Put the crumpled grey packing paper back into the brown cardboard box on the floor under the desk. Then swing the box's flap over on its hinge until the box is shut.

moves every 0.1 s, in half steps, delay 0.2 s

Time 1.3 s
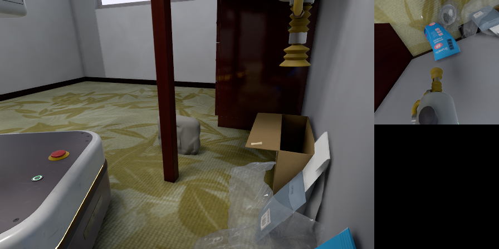C521 R524504301501600495553503584040e500451313

hold
R500504500
R500514500e500514500
R500528500e500530500
R500542500e500544500
R500554500e500554500
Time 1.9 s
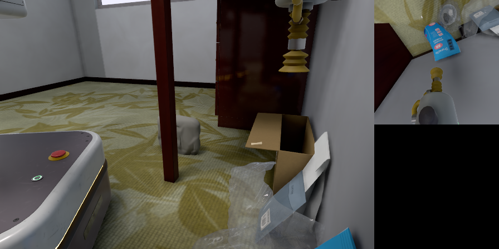C521 R524507301501600495553503584040e500454313

R500558500e500558500
R500556500e500556500
R500552500e500552500
R500546500e500546500
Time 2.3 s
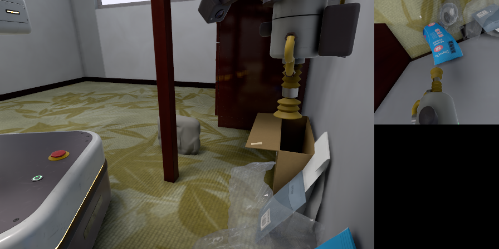C521 R524518301501600495553503584040e500465313

R500542500e500542500
R500540500e500540500
R500540500e500542500
R500544500e500544500
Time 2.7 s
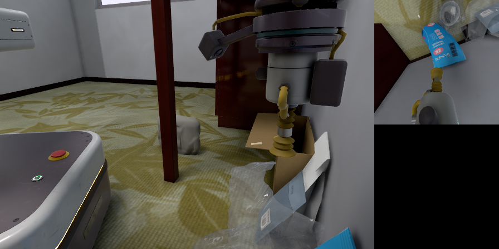C521 R524527301501600495553503584040e500474313

R500542500e500542500
R500534500e500536500
R500518500e500520500
hold
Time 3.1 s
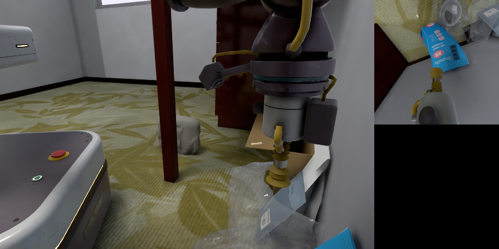C521 R524535301501600495553503584040e500483313

hold
hold
hold
R499502503
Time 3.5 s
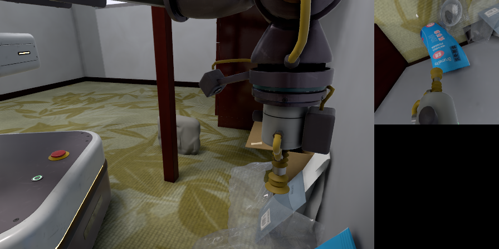C521 R524536301501600495553503584040e500483313

R493502520500506500500
R482504542499516498500
R468506569497526499500
R458510588497534499500
R454516602497538499500
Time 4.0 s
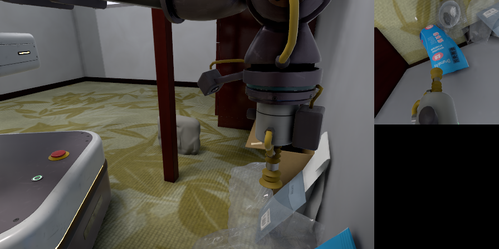C521 R521537307501600495559504580040e497484320

R450520606496538497500
R449524605497538499500
R449530605497540499500
R451534604497542499500
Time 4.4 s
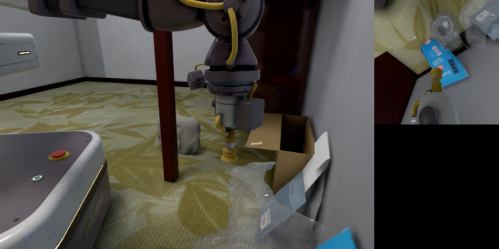C521 R512540327501600492578505563040e486487339

R450534602497540499500
R449536600497540499500
R449538600498540501500
R448538598498540501500
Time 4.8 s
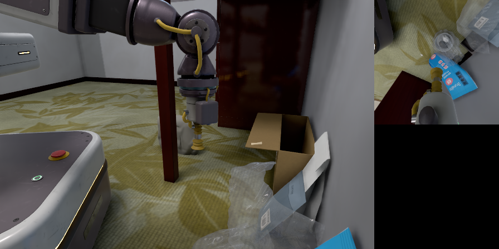C521 R501547349498599489592506538040e477492358

R447538601498540501500
R446538599498540501500
R448538598498540501500
R447538597498540501500
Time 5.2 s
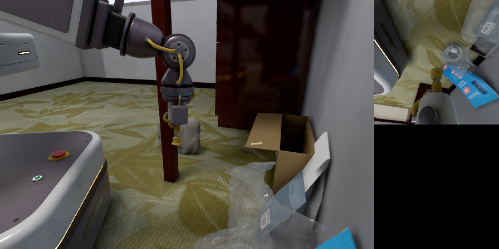C521 R490555369495599488599506511040e469498375

R445536598498540501500
R444534600500540500500
R444532600502540499500
R443530599501540497500
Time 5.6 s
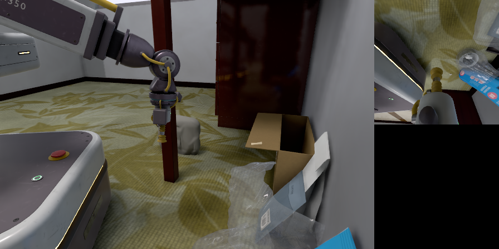C521 R479562389491599488598507483040e461504391

R443526599501542497500
R443520599503542496500
R448514596505542493500
R453508595504540491500
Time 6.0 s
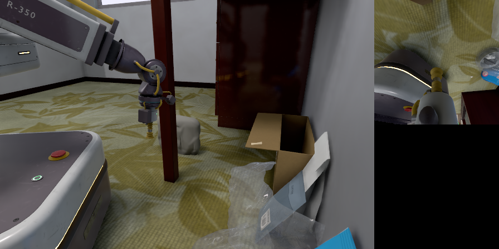C521 R468568410490599491590504456040e452508406

R461504593504540491500
R472500594504540491500
R487500595503542494500
R499500597502542495500
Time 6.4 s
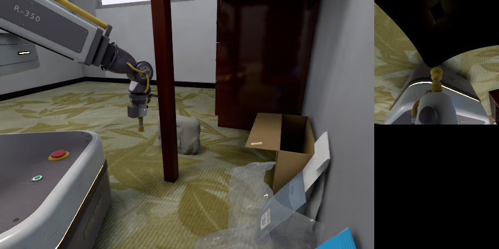C521 R458570429495600495574500433040e444509419

R509502598503542496500
R519504599503542496500
R526508600503542496500
R533512599501540497500
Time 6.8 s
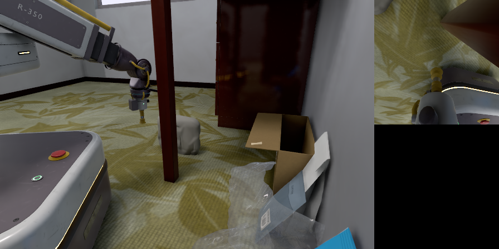C521 R458570449498600497551499414040e445510436

R538514600502540499500
R543514600502542499500
R544514599502542499500
R546514598502542499500
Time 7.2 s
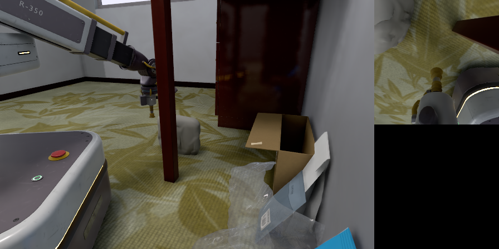C521 R465572469499600498525498403040e453514455

R546516598502540499500
R546516594501538497500
R543514584501534497500
R532510565502526499500
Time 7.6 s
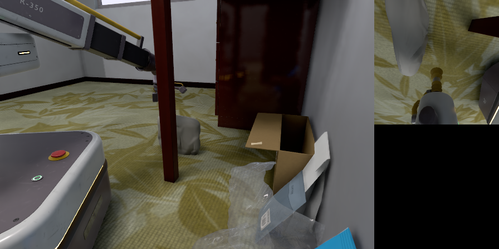C521 R475575490499600499496499400040e462518474

R522508543502518499500
R509504520
hold
hold
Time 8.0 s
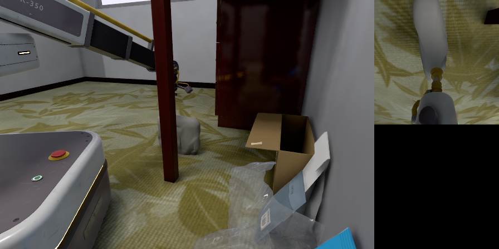C521 R481577501500600499479499402040e467520483

hold
R503512496
R504522495
R503526496
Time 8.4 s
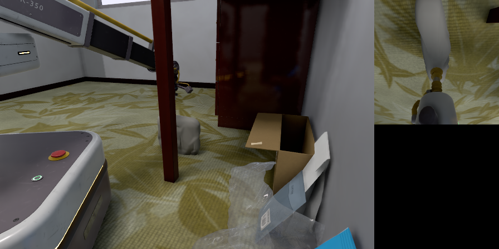C521 R481578501500600500479500402040e467520483

R502520499
R500516500
R500514500
hold
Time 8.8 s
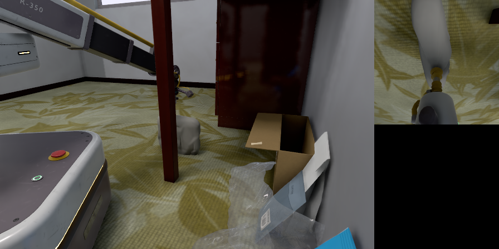C521 R481583501500600500479500402040e468524483

R500504500
R500502500500500500460
hold
hold
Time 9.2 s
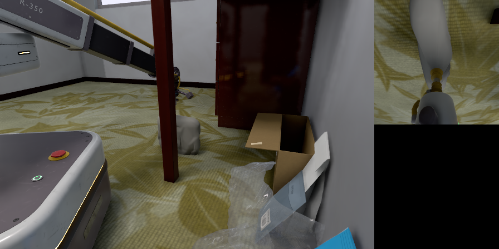C521 R481584501500600500479500402040e468525483

hold
hold
hold
hold
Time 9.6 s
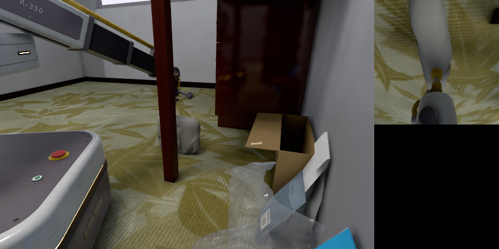C521 R481584501500600500479500402000e468526483

hold
R500484500
R500472500
R500476500
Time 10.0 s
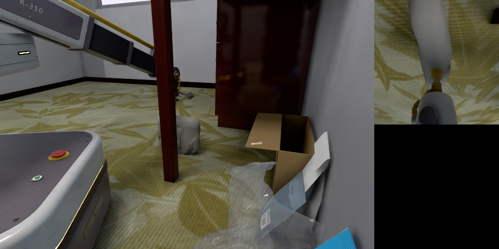C521 R481583501500600500479500402000e468525483

R500490500
hold
hold
hold
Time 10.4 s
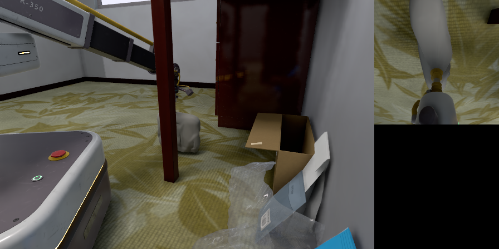C521 R481580501500600500479500402000e467522483

R485492490500506500500
R468482476500514500500
R448470460500522500500
R432462449500530500500
R421456437500536500500
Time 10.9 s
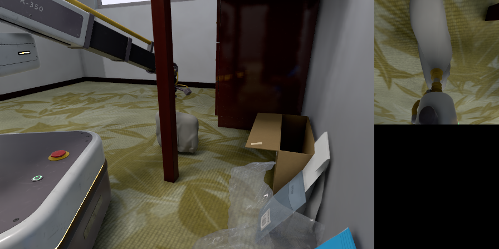C521 R477578498500600500473500404000e462519478

R418454432500538500500
R419454426500538500500
R424456419500536500500
R436462410500534500500
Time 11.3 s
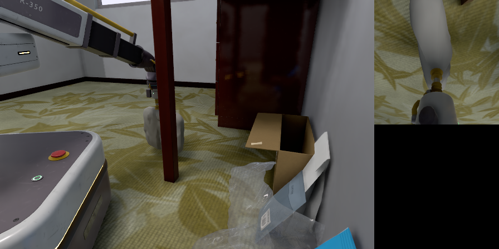C521 R461569485500600500450500414000e446510464

R448468403500532500500
R468478394500528500500
R488490390500522500500
R511508393
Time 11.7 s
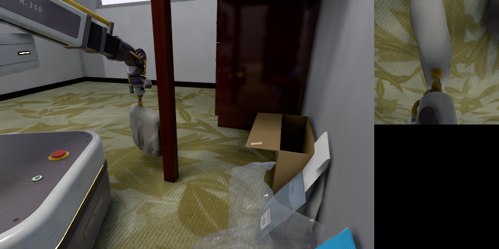C521 R449561466500600500431500428000e435503445

R528522399498502501500
R543532405498492501500
R549534412500484500500
R556528416499474498500
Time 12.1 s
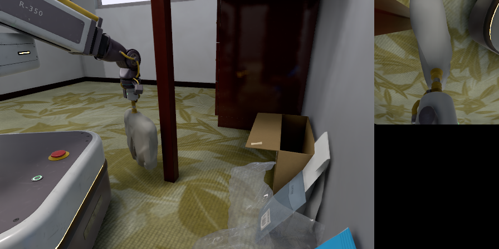C521 R452564445500600500426500433000e438505426

R560518418499468498500
R557502426500462500500
R556486436500460500500
R556472448497458499500
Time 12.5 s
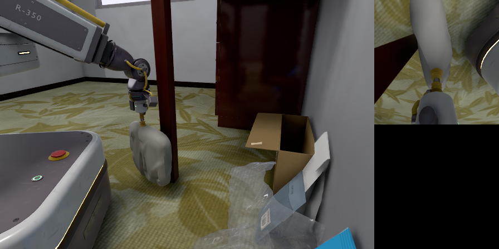C521 R463569428500600500440500420000e447508413

R558462456497458499500
R558452469500458500500
R561446477500458500500
R563442485499458498500
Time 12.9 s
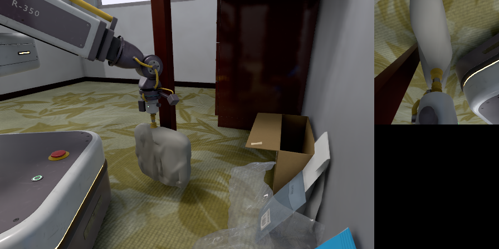C521 R475562418500600500466500406000e457502406

R564440491499460498500
R567438497500460500500
R568438503500458500500
R573438507500458500500
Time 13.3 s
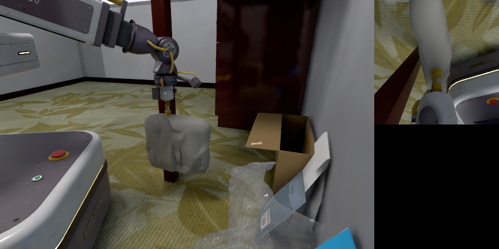C521 R488550415500600500494500400000e468493405

R575438511500458500500
R580440512500460500500
R582442516500460500500
R588446517500458500500
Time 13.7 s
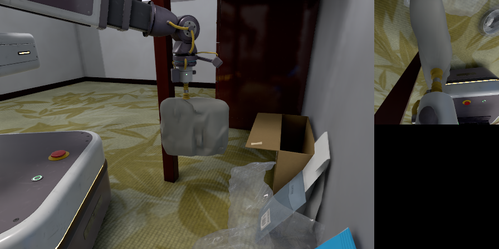C521 R502538416500600500523500403000e482483407

R593452519500458500500
R602460518500460500500
R607466518500460500500
R611474518499460498500
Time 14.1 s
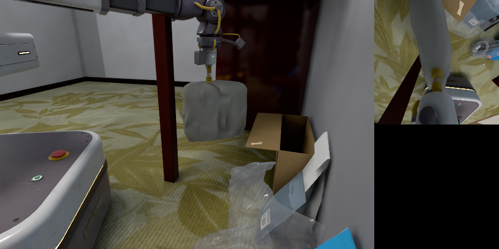C521 R521527420499600500550500414000e501475411

R615482518501460497500
R617490517500460500500
R619494516500462500500
R617498517500462500500
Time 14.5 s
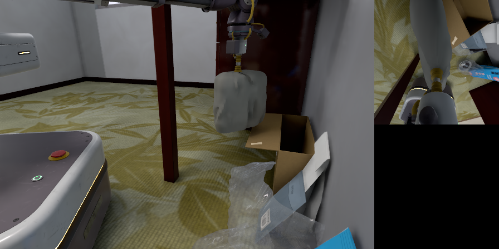C521 R544522423500600500572500431000e523472415

R619504516502462499500
R617508517500464500500
R615510516500466500500
R605512515500468500500
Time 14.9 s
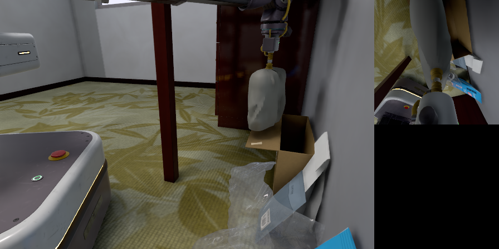C521 R568522427500600500588500453000e548473419

R591512511501472497500
R566510507501480497500
R541506504500488500500
R520502503
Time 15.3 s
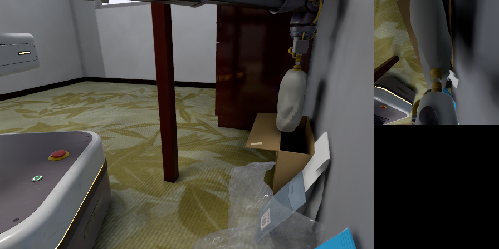C521 R588525429500600500596500473000e566475422

hold
hold
hold
R498518501
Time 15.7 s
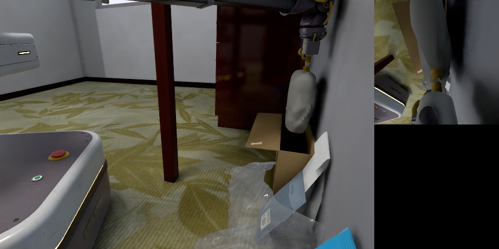C521 R592525430500600500597500476000e568475422

R498536501
R500550500
R500556500
R500568500
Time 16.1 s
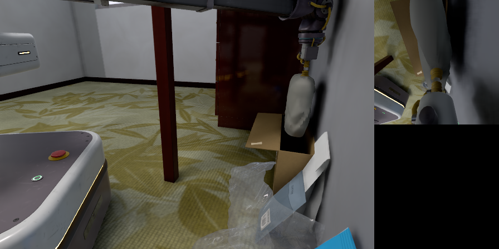C521 R592531430500600500597500476000e568480422

R500580500
R500594500
R500602500
R500608500
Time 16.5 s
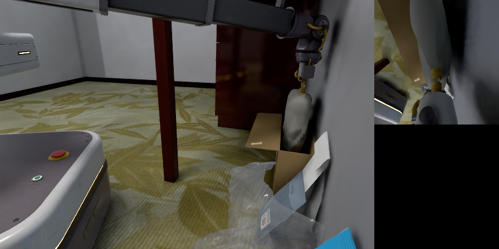C521 R592547430500600500597500476000e569495422

R500608500
R500600500
R500586500
R500566500
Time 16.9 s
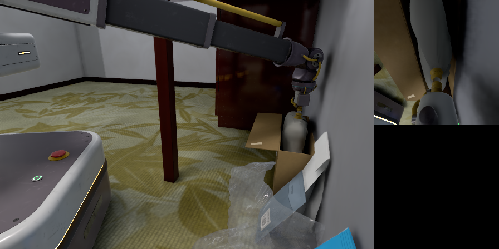C521 R592569430500600500597500476000e569514423

R500550500
R500536500
R500528500500500500530
R500518500
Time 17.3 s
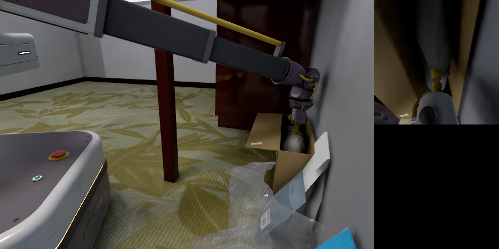C521 R592580430500600500597500476000e569524423

hold
hold
hold
hold
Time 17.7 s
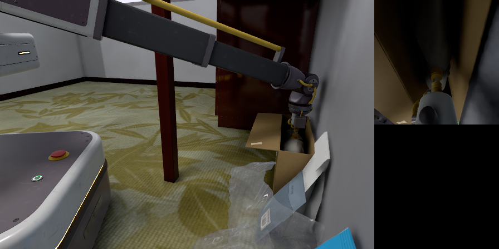C521 R592582430500600500597500476040e569526423

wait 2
R500476500
R500454500
R496444500500500496500
R487452498500500488500
R463460496499500478500
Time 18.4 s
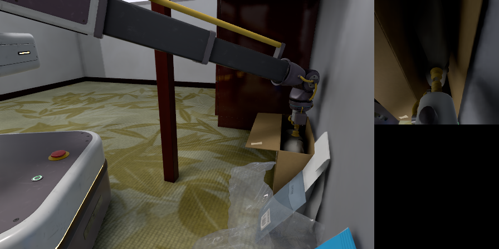C521 R592577430500600500597500476040e569520423

R435470491497500467500
R409482489496500461500
R394488486496500461500
R386494486495500459500
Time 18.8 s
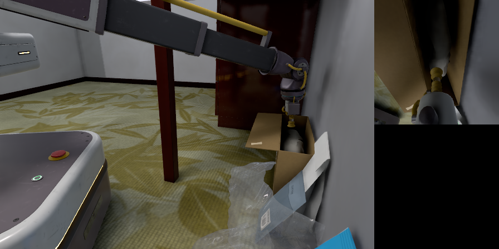C521 R583569429517598499596483476040e547515421

R386500486497500458500
R391508486497500458500
R396516483498500460500
R415530479496500461500
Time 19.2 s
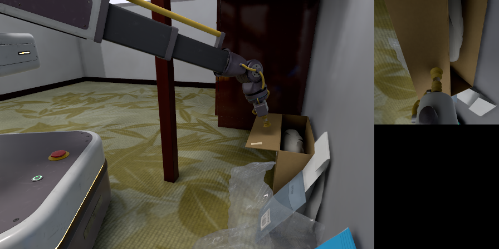C521 R560569426545589496587456477040e513517418

R436542476497500463500
R466544480497500470500
R489538485499500478500
R504532491
